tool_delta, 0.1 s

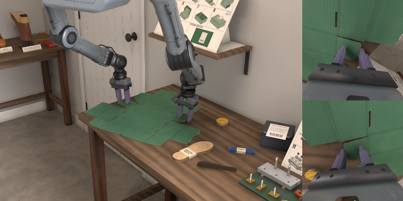R 154 827 1614, -6 99 13, -84 -12 52, 41. L -144 828 1802, 10 99 -6, -84 12 52, 40. Base. Camera 850, 0 42 91, 100 0 0

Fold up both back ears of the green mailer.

R499511483497492500499 L500490484503500500499
